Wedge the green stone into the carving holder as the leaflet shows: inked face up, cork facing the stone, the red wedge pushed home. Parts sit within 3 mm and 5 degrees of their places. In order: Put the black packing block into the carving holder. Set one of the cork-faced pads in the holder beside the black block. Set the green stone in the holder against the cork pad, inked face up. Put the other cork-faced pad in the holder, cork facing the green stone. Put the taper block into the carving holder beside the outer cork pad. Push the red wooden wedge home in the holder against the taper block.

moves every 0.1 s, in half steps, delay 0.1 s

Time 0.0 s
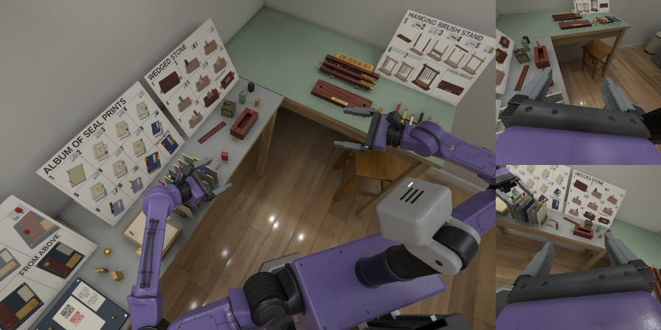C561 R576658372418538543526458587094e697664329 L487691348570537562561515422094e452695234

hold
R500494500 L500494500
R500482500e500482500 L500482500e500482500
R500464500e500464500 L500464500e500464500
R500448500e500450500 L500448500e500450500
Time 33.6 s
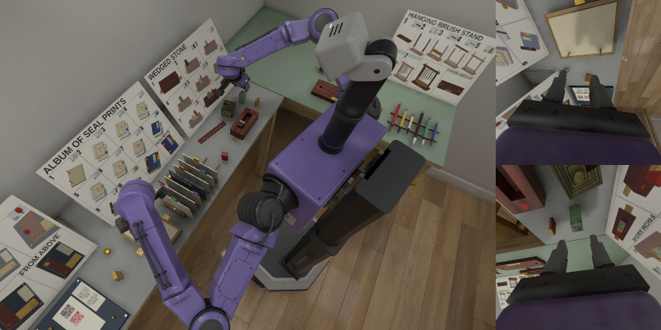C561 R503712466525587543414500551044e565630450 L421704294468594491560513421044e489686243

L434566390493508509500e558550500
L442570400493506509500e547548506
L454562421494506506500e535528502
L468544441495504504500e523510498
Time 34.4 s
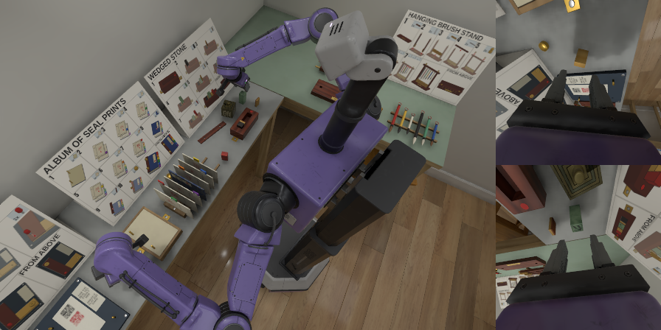C561 R503712466525586543414500551044e565630450 L409717274463592489556513418044e499694243

hold
R500522500
R501542502
R502554506
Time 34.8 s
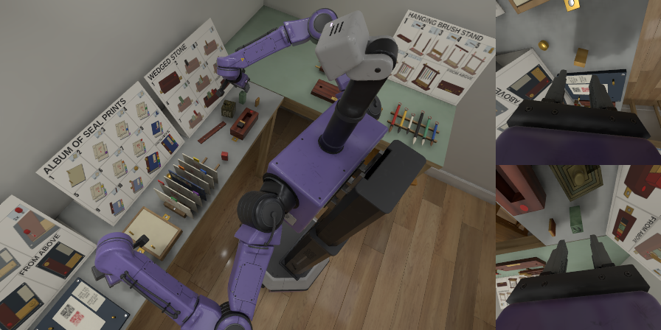C561 R503716466525586543414500551044e564632451 L409717274462592489556513418044e500694243

R504550511
R507542514
R510534516
R506520511
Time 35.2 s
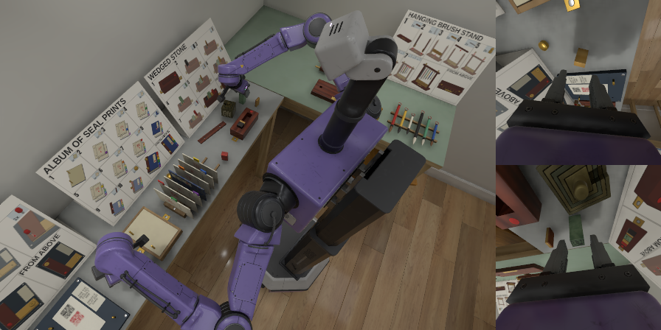C561 R504724468526586543414500551044e563636453 L409717274462592489556513418044e499694243

hold
R500502500
hold
hold
R500498500500502500460
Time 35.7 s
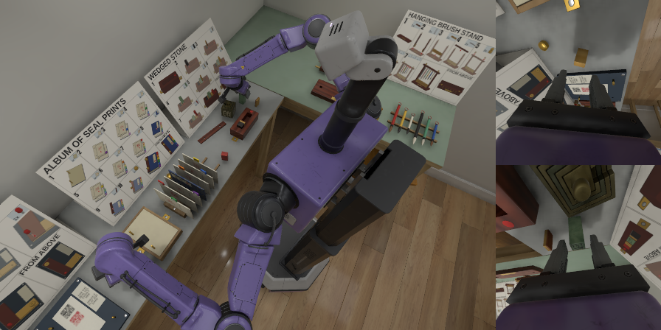C561 R504725468525586543414500551044e563637453 L409717274462592489556513418044e499694243

R500498500500502500460
R500500500500500500464
R500500500
R500496500500500500500
R501476497500506500500
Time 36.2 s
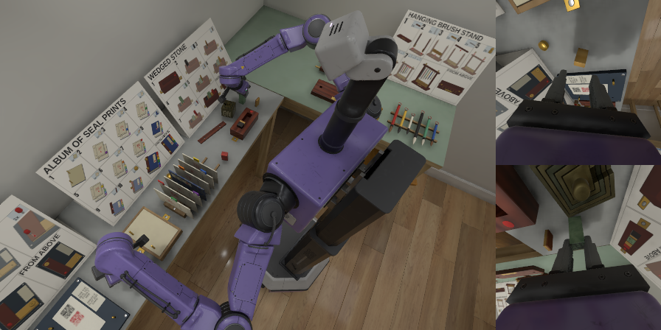C561 R504725468526586543414500551024e563637453 L409717274462592489556513418044e499694243

R504452494500516500500
R510440479497544499500
R516444467497574497500
R516450456496594495500
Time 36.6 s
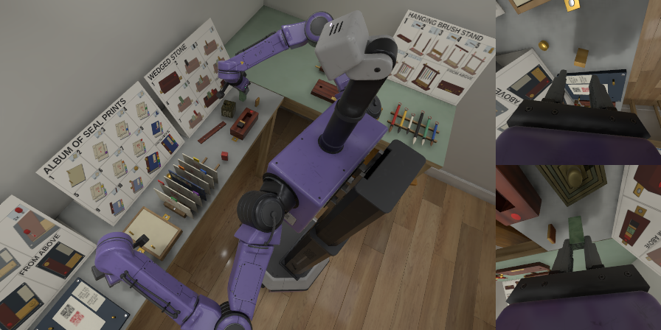C561 R506717466533587537424501565024e562633451 L409717274462592489556513418044e499694243

R514456452494600496500
R514462450492602496500
R512466451493604498500
R509470450493604498500
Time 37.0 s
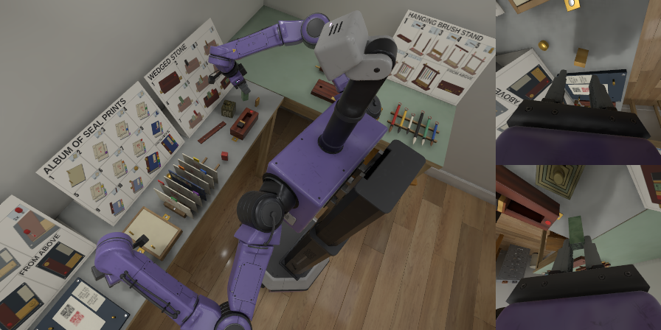C561 R508709457549587507478505597024e561635450 L409717274462592489556513418044e499694243

R507474450493604498500
R506480451492602501500
R503484454492602503500
R502490452493602505500
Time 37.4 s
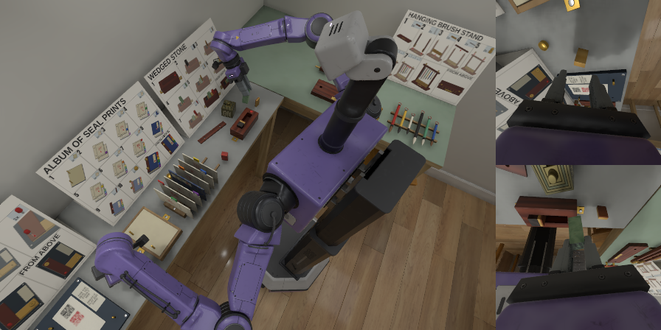C561 R509705448542587472542509590024e569638457 L409717274462592489556513418044e499694243

R500494453495604504500
R499500449495604504500
R498504448496604506500
R498508448496604508500
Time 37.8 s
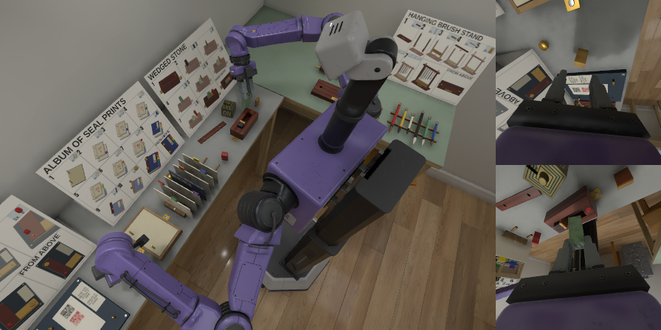C561 R509704439513586451588512545024e587644466 L409717274462592489556513418044e499694243

R496512455496604508500
R497516463498600507500
R496520472498594507500
R497518480500576506500
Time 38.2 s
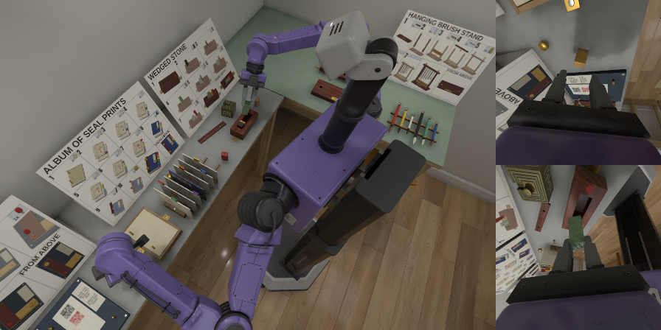C561 R508707432477586454597516482024e604648468 L409717274462592489556513418044e499694243

R497514486500556506500
R499508492499532503500
hold
R500500500500502500500
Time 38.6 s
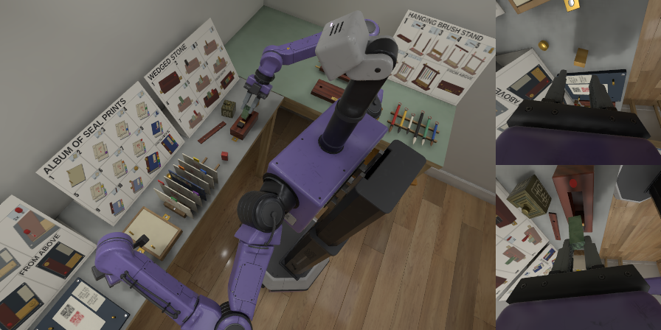C561 R507709429461585464586519452024e609648467 L409717274462592489556513418044e499694243

hold
hold
R502514499
R502528499499498498500
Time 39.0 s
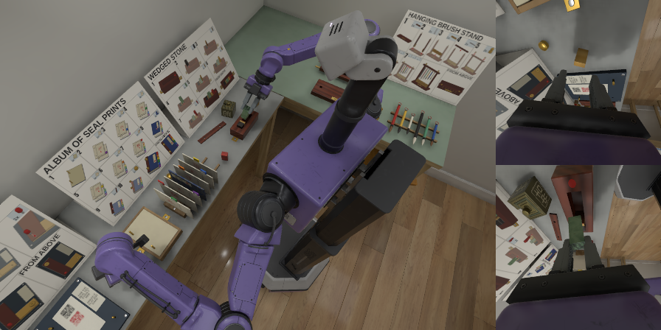C561 R507709429461585464586519452024e609648467 L409717274462592489556513418044e499694243

R502530499
R500522500499500498500
R502512499
R506506498
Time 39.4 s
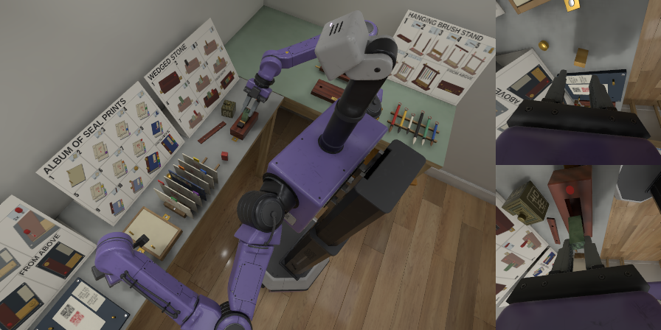C561 R507715429462585464586518452024e608650468 L409717274462592489556513418044e499694243

R504504499499500496500
R500508500495500491500
R492514503489500483500
R489518504487500477500
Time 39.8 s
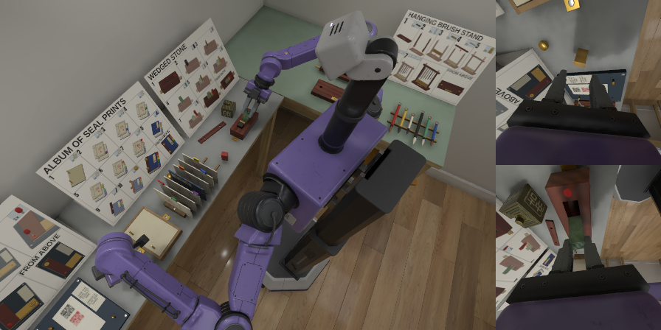C561 R507716429466586461587512452024e606650468 L409717274462592489556513418044e500694243

R490522502489500481500
R490524497493500488500
R494524496497500492500
R497518497
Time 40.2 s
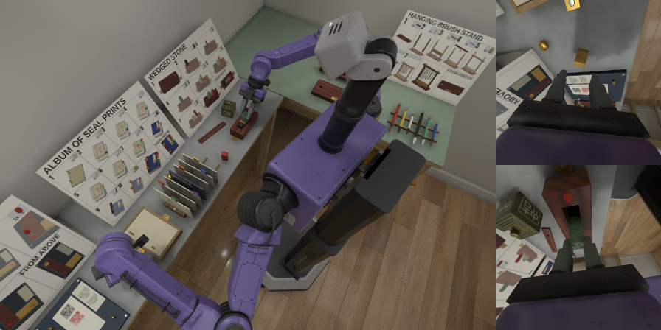C561 R506720429475586456587501452024e598650468 L409717274462592489556513418044e500694243

R500512500
R500504500
hold
hold
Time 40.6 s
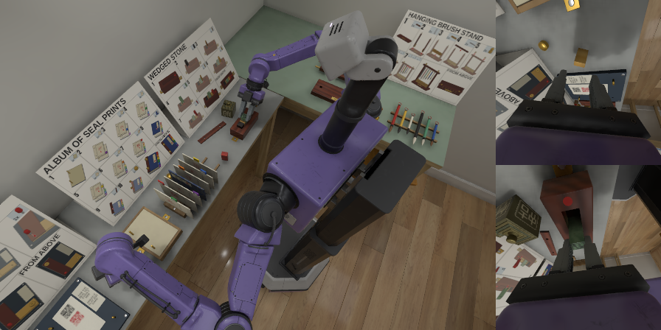C561 R505722429476587456587500451024e598651469 L409717274462592489556513418044e499694243

R500502500500500500520
hold
R500502500
hold
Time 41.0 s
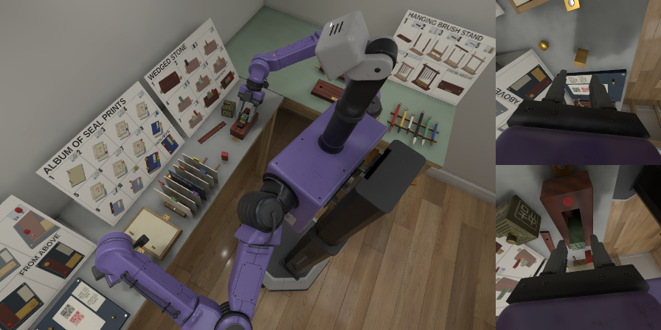C561 R505722429476587456587500451044e598651469 L409717274462592489556513418044e500694243

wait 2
R501478502503496503500
R504458505509488507500
R511456517527468516500
R522468532542446523500
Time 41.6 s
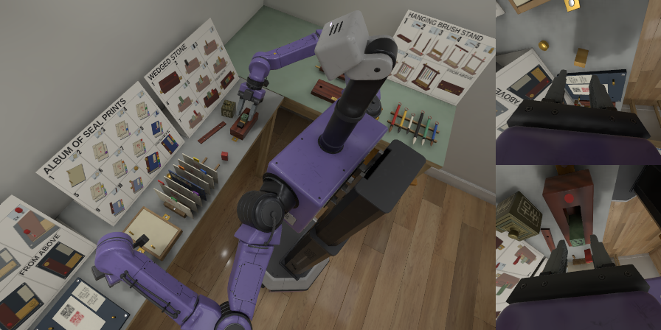C561 R506718430475587458590504456044e600648468 L409717274462592489556513418044e499694243

R535482549555430527500
R544490563558424526500
R551496569561422520500
R551502571561420514500
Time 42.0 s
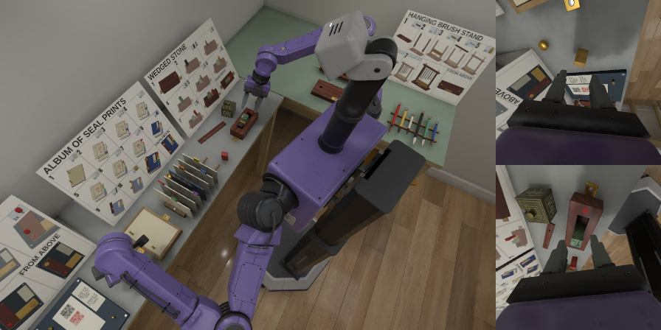C561 R512714439474594479596527503044e608644466 L409717274462592489556513418044e499694243

R548508568562420507500
R545514565561420503500
R543520559561422497500
R539522554557426494500
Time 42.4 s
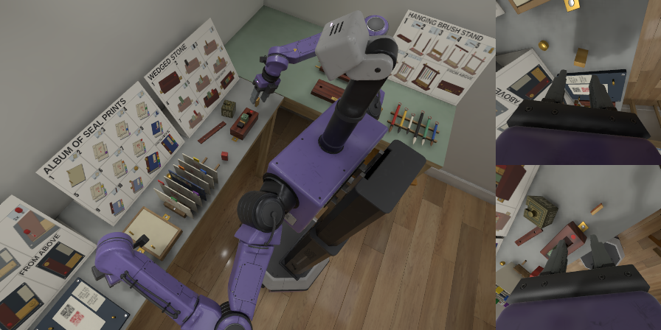C561 R521716451474596503578519559044e617643464 L409717274462592489556513418044e499694243

R530520542546440492500
R521516529533458492500
R512510515519476495500
R505506507
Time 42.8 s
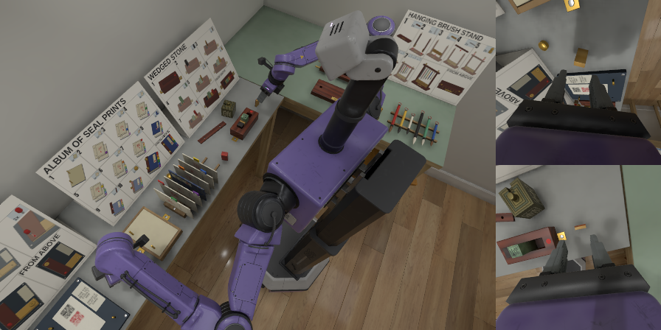C561 R527719458474594520553496585044e619642464 L409717274462592489556513418044e499694243

hold
hold
hold
R495508504491504488500
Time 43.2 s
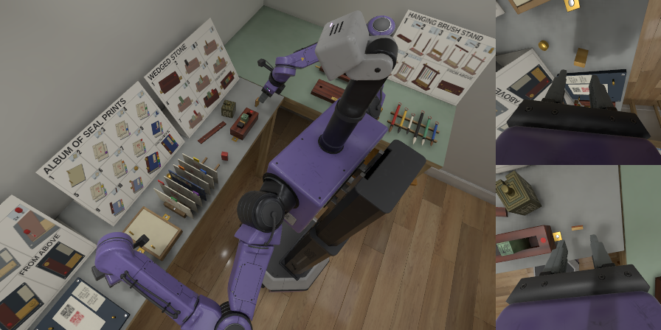C561 R527720459474594521550494586044e619642464 L409717274462592489556513418044e499694243

R490514508481506477500
R483522512471508468500
R481524513468508465500
R484528510475506471500
